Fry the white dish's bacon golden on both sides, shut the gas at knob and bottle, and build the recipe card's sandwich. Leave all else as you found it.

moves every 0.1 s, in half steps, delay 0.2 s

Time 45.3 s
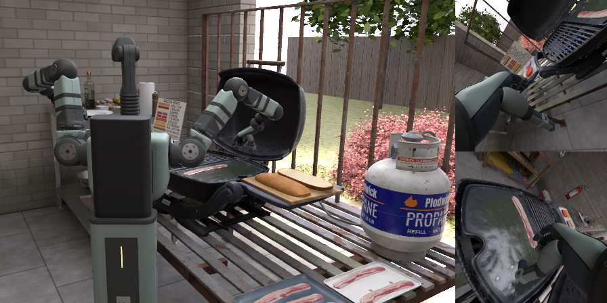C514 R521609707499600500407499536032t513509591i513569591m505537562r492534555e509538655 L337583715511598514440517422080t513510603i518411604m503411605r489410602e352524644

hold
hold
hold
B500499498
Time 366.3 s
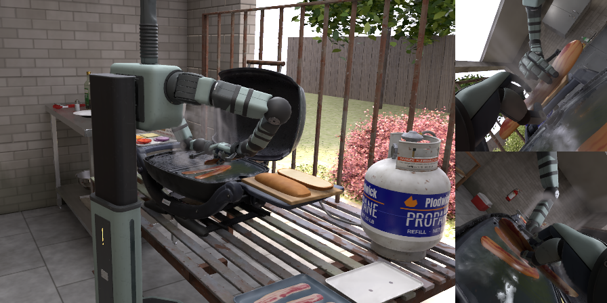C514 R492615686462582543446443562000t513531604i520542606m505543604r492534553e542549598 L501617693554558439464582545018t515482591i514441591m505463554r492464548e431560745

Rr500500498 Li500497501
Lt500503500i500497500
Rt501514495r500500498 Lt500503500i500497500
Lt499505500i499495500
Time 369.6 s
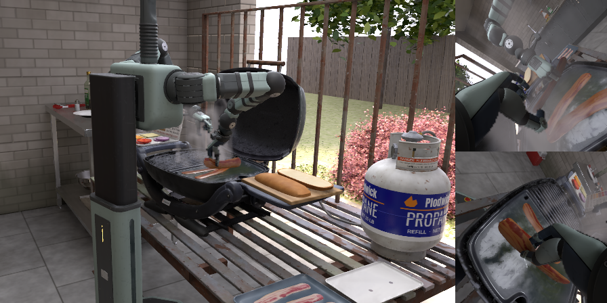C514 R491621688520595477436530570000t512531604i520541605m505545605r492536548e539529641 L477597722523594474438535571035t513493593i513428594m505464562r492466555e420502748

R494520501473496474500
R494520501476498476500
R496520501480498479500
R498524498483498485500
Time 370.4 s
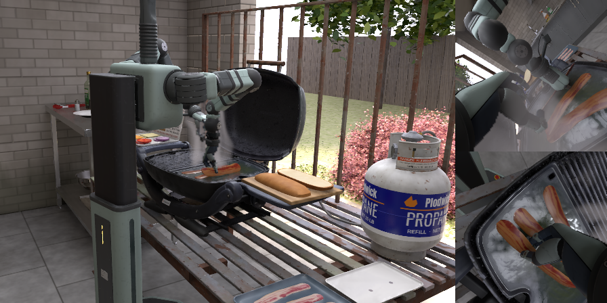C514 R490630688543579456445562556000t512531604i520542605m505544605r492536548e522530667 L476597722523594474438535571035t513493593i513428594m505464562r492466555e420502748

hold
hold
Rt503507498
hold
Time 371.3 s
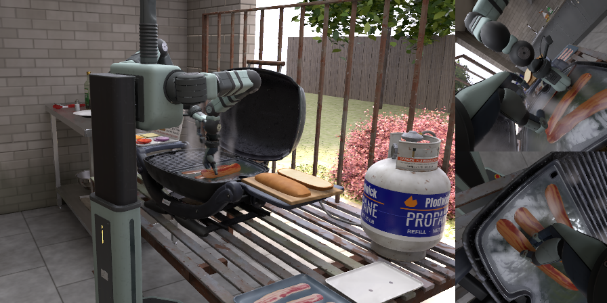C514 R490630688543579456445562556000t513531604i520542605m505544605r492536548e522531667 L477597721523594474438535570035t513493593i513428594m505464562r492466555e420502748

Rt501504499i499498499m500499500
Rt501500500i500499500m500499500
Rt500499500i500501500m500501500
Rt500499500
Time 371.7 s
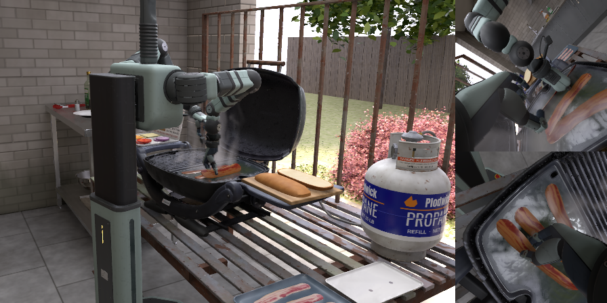C514 R490630688543579456445562556001t513530605i521543606m505544605r492536548e522530667 L477597721523594474438535570035t513493593i513428594m505464562r492466555e420502748

Rt500499500i500502500m500501500
Rt500499500i501505501m500502500
Rt500496500i501508500m500505500
Rt500496499i501512499m500506500r500499504
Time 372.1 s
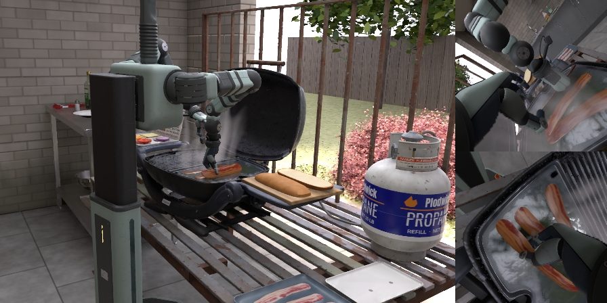C514 R490630688543579456445562556003t513528605i520542606m505545605r492536548e522530667 L477597721523594474438535571035t513493593i513428594m505464562r492466555e420502748

Rt500497499i500512499r500498505
Rt500500499i499505499r500498506
Rt500502500i499500500r500499504
hold
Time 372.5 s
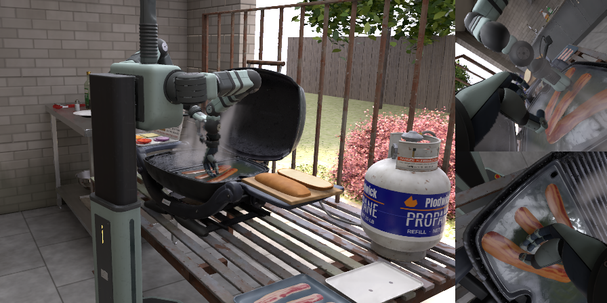C514 R490630688543579456445562556015t513525604i521554605m505551605r492534552e522531667 L477597721523594474438535571035t513493593i513428594m505464562r492466555e420502748

Rr500500502
Rr500500501
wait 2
R492488503 L501494496497494505500
R489476510 L503490495494486511500
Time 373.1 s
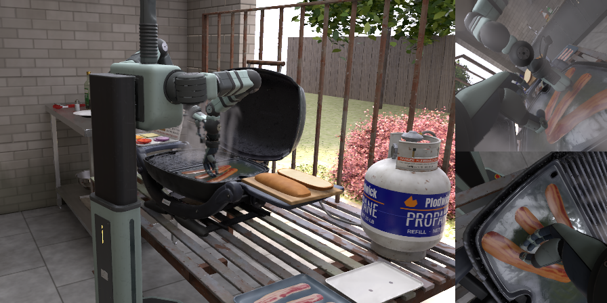C514 R490630688543579456445562556012t513527604i520552605m505551605r492534555e522530667 L477597721523594474438535570035t513493593i513428594m505464562r492466555e420502748

R496464513507500505500 L506486497489480516500
R508458513512502510500e534478464 L506484497485476519500
R532458507519502517500 L507484495485472519500
R551460502524502522500 L509484494485472521500
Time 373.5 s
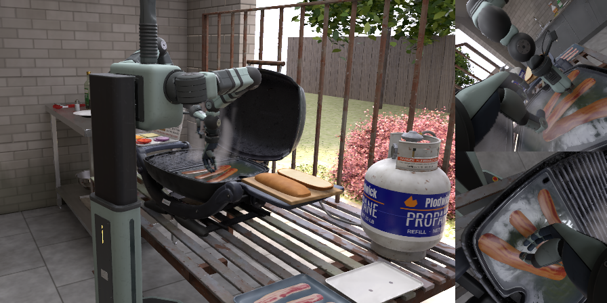C514 R490623691540582459443557559012t513527604i520552605m505551605r492534555e524526664 L477594721517594469426533558035t513493593i513428594m505464562r492466555e419500747

R560462498527502526500 L511482494485474521500
R560464498529502526500 L507484495485474521500
R559464498529502526500 L505484495485472519500
R557462501527502526500 L506482497485472519500
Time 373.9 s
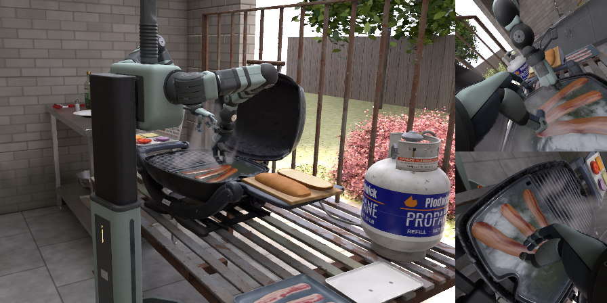C514 R501616692523594476436533569012t513527604i520552605m505551605r492534555e538523641 L479591720509592461411525538035t513493593i513428594m505464562r492466555e417497746

R557464501526504524500 L504482499485472519500
R557464501526504524500 L504482501485472517500
R557466499526502524500 L504482501483472517500
R553468499526502524500e505526432 L504482501483472517500
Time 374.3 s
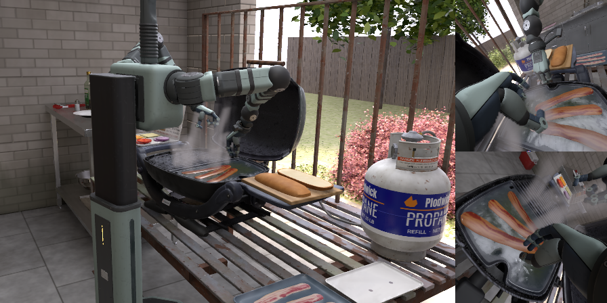C514 R513608693504600496433506574012t513527604i520552605m505551605r492534555e544525619 L481587720506588452402515515035t513493593i513428594m505464562r492466555e415494745

R542474499521502519500 L502480502485470517500
R530480499514502514500 L503478504484470515500
R514490500507500507500 L501478506484470515500
L501478506484470515500
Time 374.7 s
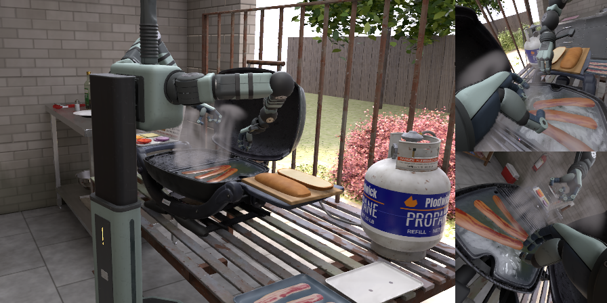C514 R522602693490599512435484574012t513527604i520552605m505551605r492534555e544529608 L482583720506582443400502492035t513493593i513428594m505464562r492466555e412490743

R496498501500500500500 L501478508484470513500
R496498501 L501476508484470513500
L501474508486468513500
L499474508486468511500
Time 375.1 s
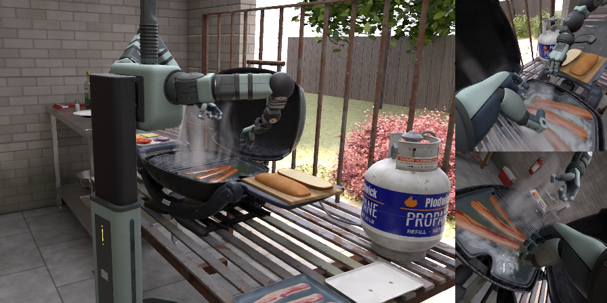C514 R523602693489598513435483574012t513527604i520552605m505551605r492534555e544529607 L483577722513575435406488468035t513493593i513428594m505464562r492466555e409486741

L499474508485468509500
L498474511485468509500
L496474513485468509500
L496472513485466509500
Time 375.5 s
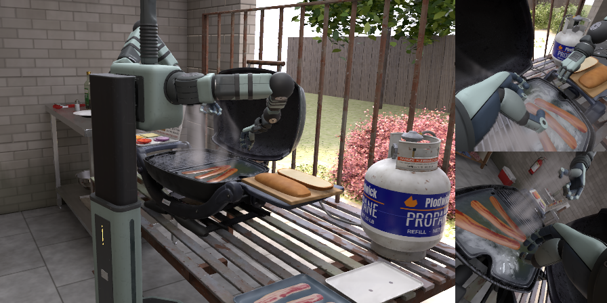C514 R523602693489598513435483574012t513527604i520552605m505551605r492534555e544529607 L484572724524569431418477448035t513493593i513428594m505464562r492466555e405482738

L494472515485466507500
L492470515485466505500
L491470518484466503500
L491470520486466502500
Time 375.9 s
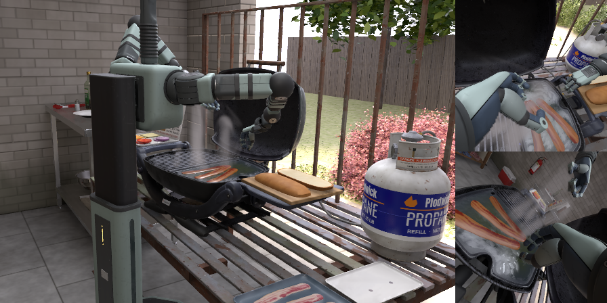C514 R523602693489598513435483574012t513527604i520552605m505551605r492534555e544529607 L484565728539562432435466432035t513493593i513428594m505464562r492466555e400478734

L489470520486466500500
L488468522488466498500
L486466523488466498500
L486466523488466498500
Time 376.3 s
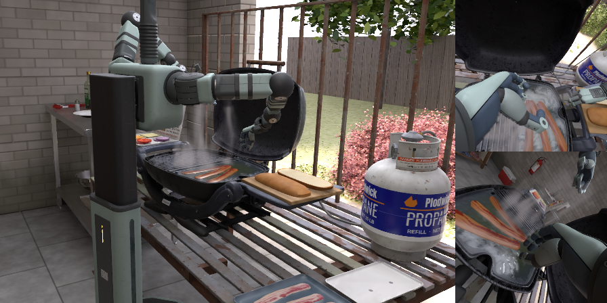C514 R523602693489598513435483574012t513527604i520552605m505551605r492534555e544529607 L482560732554556437452459422035t513493593i513428594m505464562r492466555e394474730

L486466525489466496500
L484468525489466496500
L482466525487466494500
L480466524487466492500e467496487
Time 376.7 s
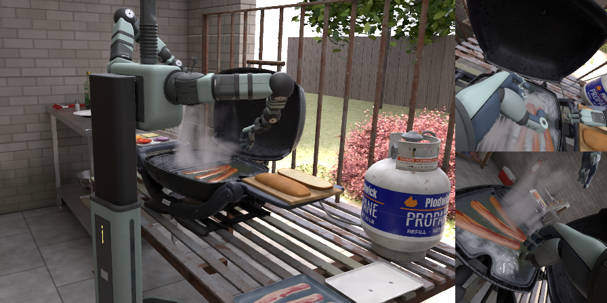C514 R523602693489598513435483574012t513527604i520552605m505551605r492534555e544529607 L480553738570550449472453416035t513493593i513428594m505464562r492466555e388471724

L479472522489468494500e436530529
L481474521491474493500e424552553
L478472524492474491500e435556549
L474470527490472489500e442556540
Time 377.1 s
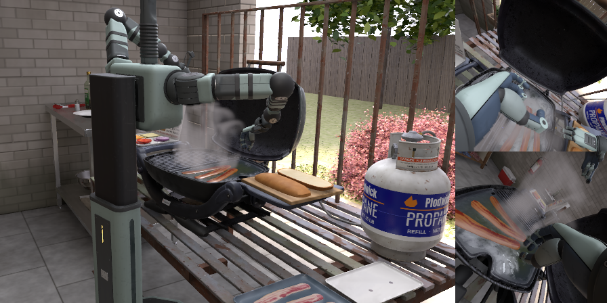C514 R523602693489598513435483574012t513527604i520552605m505551605r492534555e544529607 L477546744583542463489446416035t513493593i513428594m505464562r492466555e375476728

L470468525490468488500e447558535
L466466526491468485500e452558530
L464464528491468483500e460554525
L464466528491468483500e467550520
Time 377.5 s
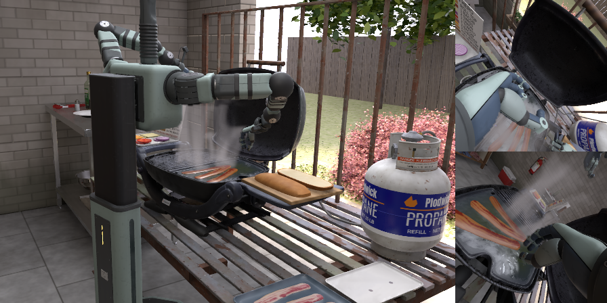C514 R523602693489598513435483574012t513527604i520552605m505551605r492534555e544529607 L470538751594530482504440420035t513493593i513428594m505464562r492466555e362489736

L463466531491468481500e474544515
L464466528491468481500e480536512
L464466528491468481500e486528511
L464466526491470483500e491524510
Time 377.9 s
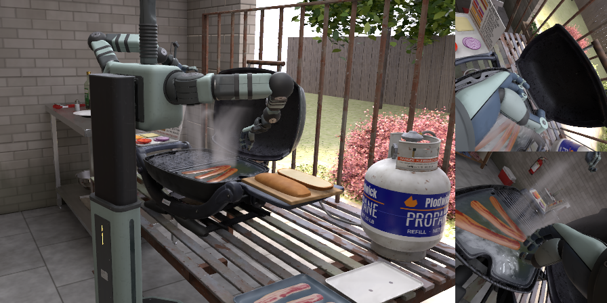C514 R523602694489599513435483574012t513527604i520552605m505551605r492534555e544529607 L463530759599516504514433427035t513493593i513428594m505464562r492466555e355499739

L464466526491470483500e495520509
L466466528491468481500e501512508
L468468526493470483500e505506507
L475474518494478487500e505506507
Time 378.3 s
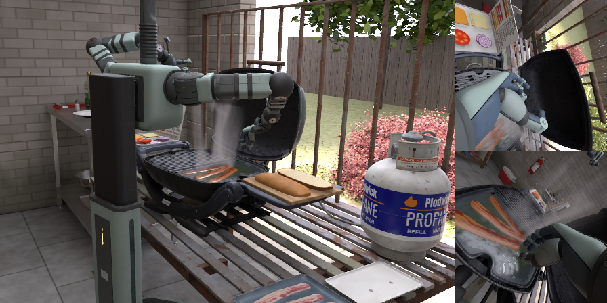C514 R523602693489599513435483574012t513527604i520552605m505551605r492534555e544529607 L456523766597505524520427435035t513493593i513428594m505464562r492466555e354504741

L484482513496484490500e507502507
L491492506
hold
hold
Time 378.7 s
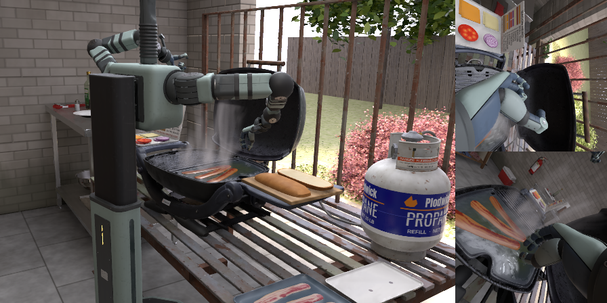C514 R523602694489599513435483574012t513527604i520552605m505551605r492534555e544529607 L452519770593499536523424440035t513493593i513428594m505464562r492466555e354505742

hold
Rt500498501i500503501m500499499
Rt500489502i499514503m499491492
Rt500475502i498527502m499485477
Rt500468499i496532499m500485467
Rt500472497i495525496m501494467
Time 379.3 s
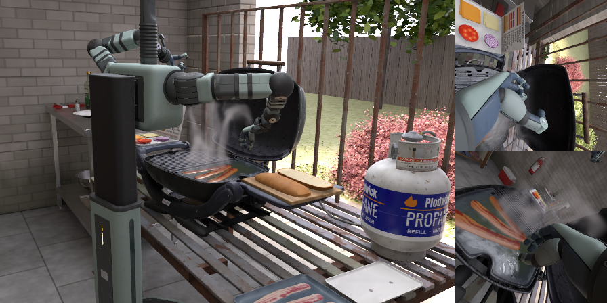C514 R523602693489599513435483574023t512518606i519564608m504543597r492534555e544529607 L453519769593499536523424440035t513493593i513428594m505464562r492466555e354505742

Ri494513496
Ri496505498m500501490
Rm500501497
hold
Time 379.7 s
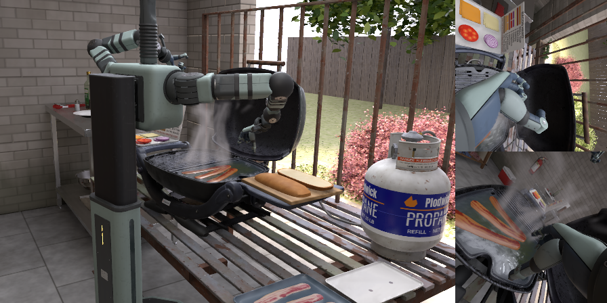C514 R523602693489599513435483574059t512491604i513588604m505536564r492534555e544529607 L453519769593499536523424440035t513493593i513428594m505464562r492466555e354505742

Rm500500499 Lt500500501i500499502
Lt501503506i499495507
Lt501509510i500488510
Lt502514510i500485508
Lt500514505i501492504
Lt499508501i501495500
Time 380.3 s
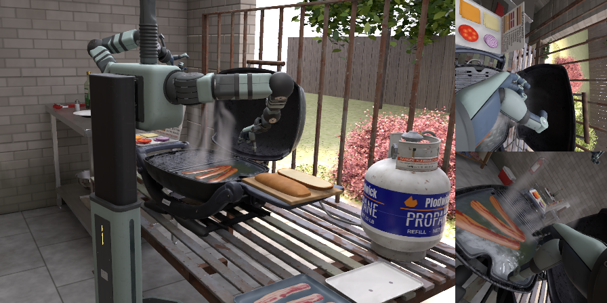C514 R523602693489599513435483574060t512490603i513589604m505536562r492534555e544529607 L453519769593500536523424440049t514501602i512416603m505464562r492466555e354505742

Lt498504500
hold
Li500499500
hold
hold
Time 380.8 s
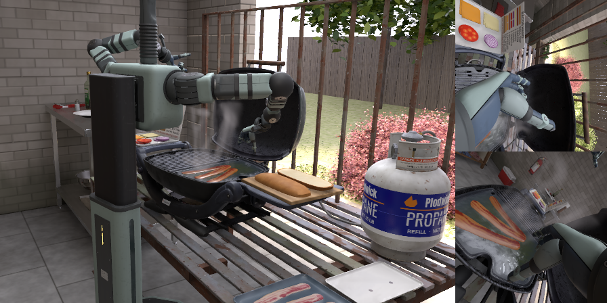C514 R523602693489599513435483574060t512490603i513589604m505536562r492534555e544529607 L453519769593500536523424440060t513510603i513411604m505464562r492466555e354505742

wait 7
R481508507498500498500t500506501i500494501
R461518519t500508500i500491500
R442530530495502497500t500511496i500489495
R429536536493504495500t500512490i500489490
R421538540493502493500t500511488i500490488
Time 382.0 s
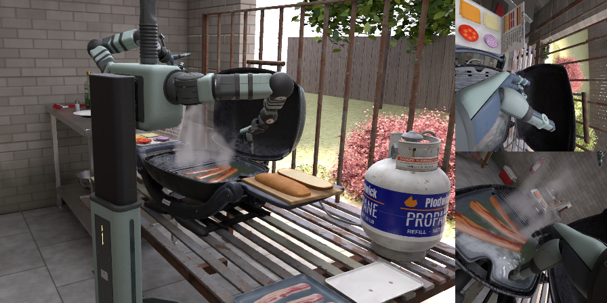C514 R518605696490599512435485575050t512496604i513581605m505536562r492534555e545530614 L453519769593499536523424440060t513510603i513411604m505464562r492466555e354505742

R420540540493502493500t501513496i501491499m500500499r500500499e491526579
R420540540493504495500t500500498i500501499m500501500r500500501
R421540540495504495500t500500497i500500497m500500501r500500501
R423538539495502495500t500505499i501493497m500500499r500500499 L499498496
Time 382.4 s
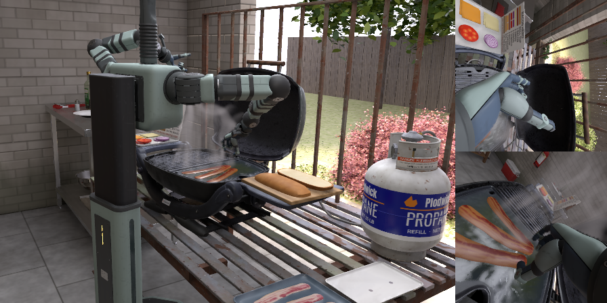C514 R501614705494600506436492577029t513511595i513569596m505536562r492534555e543535630 L452519770593500536523424440060t513510603i513411604m505464562r492466555e354504742

R427536535493502495500t501520497i502479494m500500497r500500497
R442530526495502495500t500498499i500501498m501500500r500500499
R461520519t500496497i499506498m500500501r500500501
R479510508500500498500t499489498i498513500m500500502
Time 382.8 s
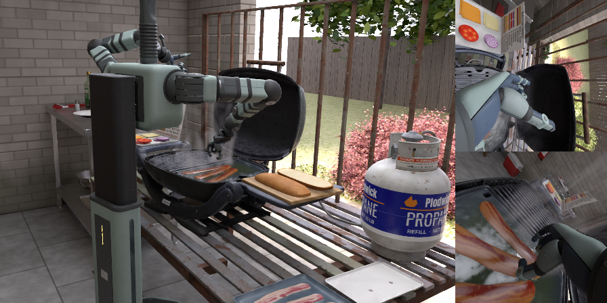C514 R485622714498600501437498578016t513519593i514558592m505537560r492534554e536540647 L452519770593500536523424440060t513510603i513411604m505464562r492466555e354504742

hold
Ri500502500
Rt500499500
hold
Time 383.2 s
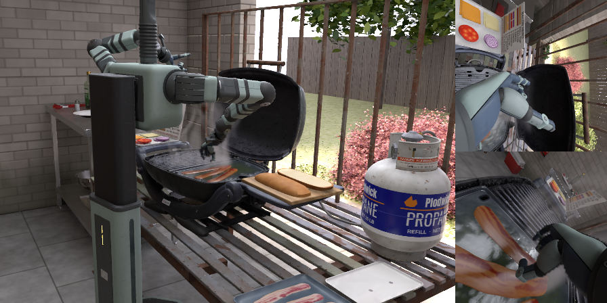C514 R481624716500600500438500578031t512510591i513570591m505537562r492534555e535541650 L452519770593499536523424440060t513510603i513411604m505464562r492466555e354504742

hold
R500498498
hold
hold
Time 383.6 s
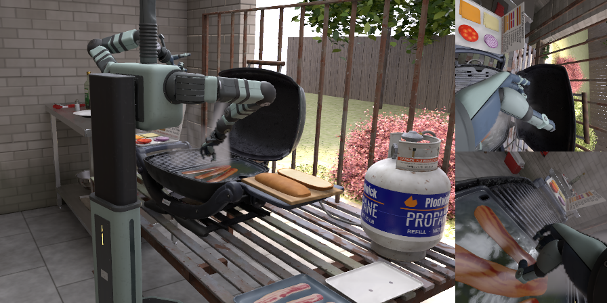C514 R481624716500600500438500578031t513509591i513570591m505537562r492534555e535540650 L452519770593499536523424440060t513510603i513411604m505464562r492466555e354504742

R500514502500502500500t500501500i500499500
R499530508t500500501e491526510
R499538506500502500500t501507500i501492499m500500499r500500499e491534508
R498536502t500500499i500499500m500500501r500500501
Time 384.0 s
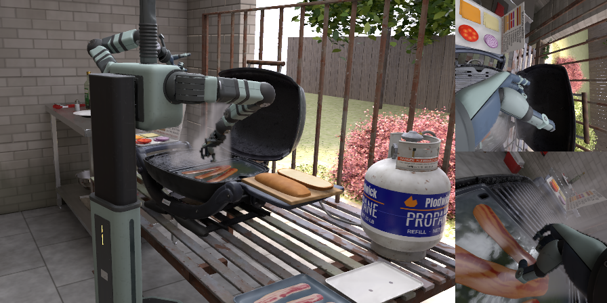C514 R481627717500600500438500579030t513510591i513569591m505537562r492534555e534543651 L452519770593499536523424440060t513510603i513411604m505464562r492466555e354504742

R498530500t500501500i500498500m500500501r500500501
R500520498t500499499i500502500m500500501r500500501
R499510496
R502502498
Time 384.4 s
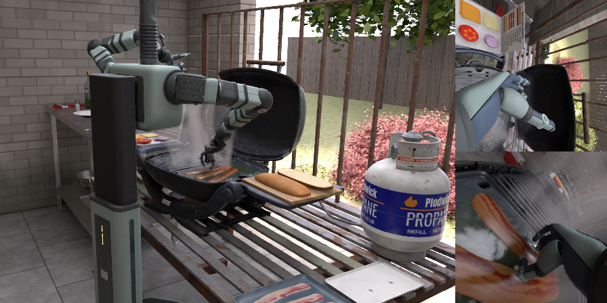C514 R481634718500600500439500579027t513512591i513566591m505537563r492534556e532548652 L452519770593500536523424440060t513510603i513411604m505464562r492466555e354505742

hold
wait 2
R500502498
R500506498
R499508496
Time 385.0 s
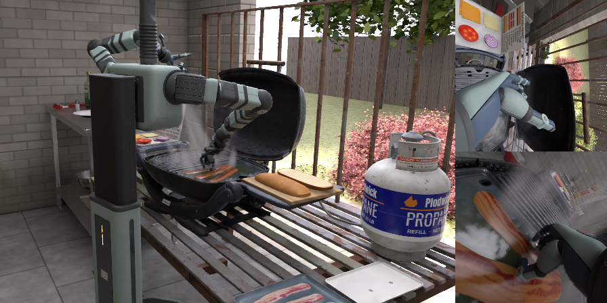C514 R481635718500600500439500579027t513512590i513567591m505537563r492534556e532548652 L452519770593499536523424440060t513510603i513411604m505464562r492466555e354505742

R499508496
R499498496
hold
R502498498
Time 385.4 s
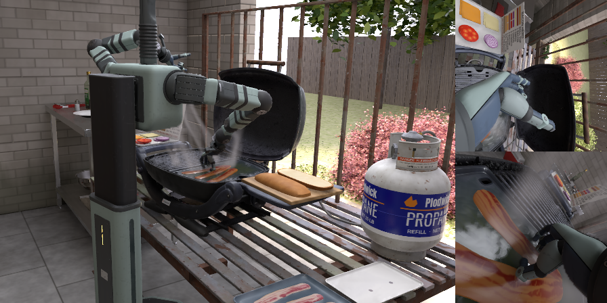C514 R481636718500600500439500579027t513512590i513567591m505537563r492534556e532549652 L452519770593499536523424440060t513510603i513411604m505464562r492466555e354505742

hold
hold
hold
R498498498
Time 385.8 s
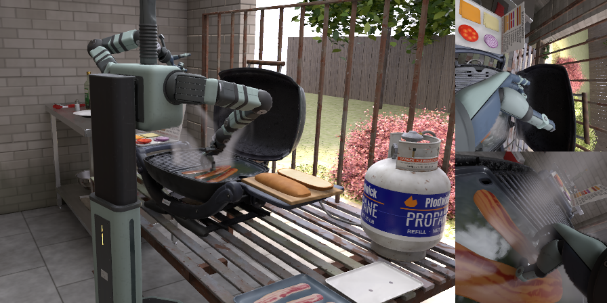C514 R481635718500600500439500579027t513512590i513567591m505537563r492534556e532548652 L452519770593499536523424440060t513510603i513411604m505464562r492466555e354505742

R496500503
R493500507
R491500508
R491500508
R493500507
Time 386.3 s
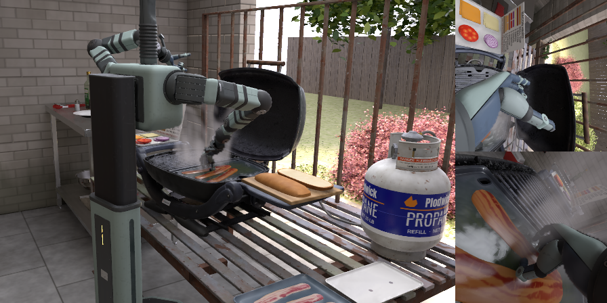C514 R480636719500600500439500579027t513512590i513567591m505537563r492534556e531549654 L452519770593499536523424440060t513510603i513411604m505464562r492466555e354505742

R493500507
R491500508
R491500508t501500500
R493500507
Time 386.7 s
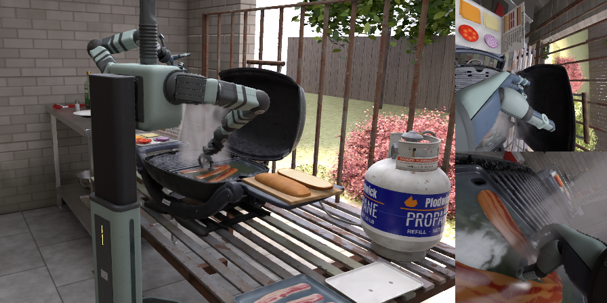C514 R478636721500600500439500579027t513512590i513567591m505537563r492534556e529549656 L452519770593499536523424440060t513510603i513411604m505464562r492466555e354505742

R493500505
R494500503t500501500i499501501
hold
Rt499500500i499503501
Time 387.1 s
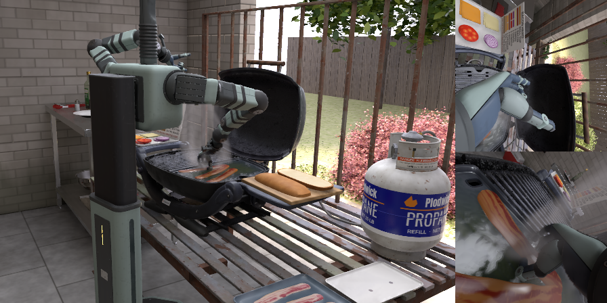C514 R477636723500600500439500579026t514512590i514564590m505537563r492534556e529549657 L453519769593499536523424440060t513510603i513411604m505464562r492466555e355505742

hold
R500498498500500500500i499504501
R500484498i499504501
R503468495i499503501
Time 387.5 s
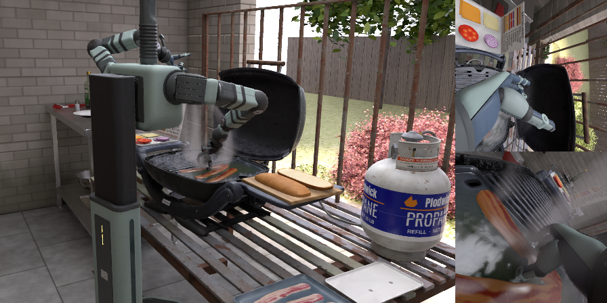C514 R477635723499600500439499579026t513512590i513565591m505537563r492534556e529549657 L452519770593499536523424440060t513510603i513411604m505464562r492466555e354505742

R520454485i500499500
R542448471502500502500
R562448457505498503500
R576450447507496505500e547466417
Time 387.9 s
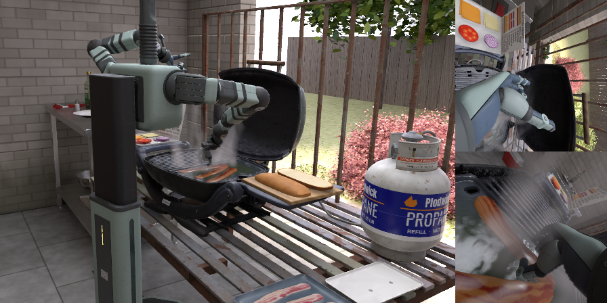C514 R480628721500600501439499579027t513512590i513568592m505537563r492534556e533542652 L452519770593499536523423440060t513510603i513411604m505464562r492466555e354505742

R584450445507496507500e543474406
R584450445507496507500
R582452446507496505500
R582454446505498505500
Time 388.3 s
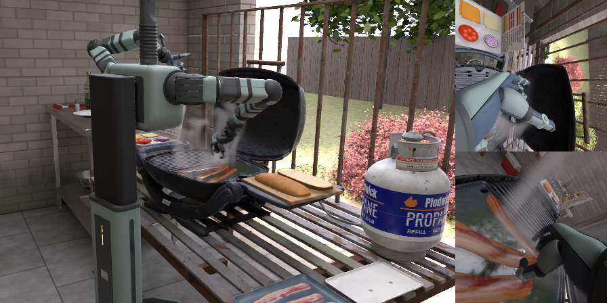C514 R496617711495600506437492578027t513512590i513567592m505537563r492534556e542535633 L453519769593499536523424440060t513510603i513411604m505464562r492466555e354504742

R582452446505498505500
R578454448507496505500e503484424
R564462457505496505500
R545474468503498504500
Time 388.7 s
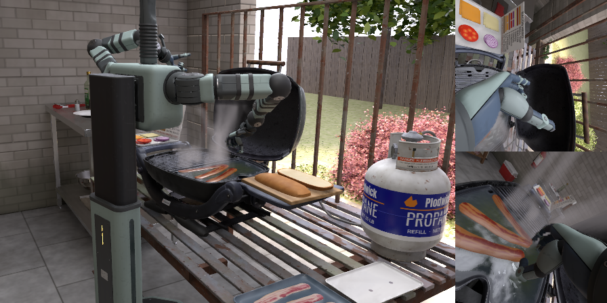C514 R514607699491599511436486576027t513512590i513567592m505537563r492534556e545530614 L452519770593499536523424440060t513510603i513411604m505464562r492466555e354505742

R526486484
hold
hold
hold
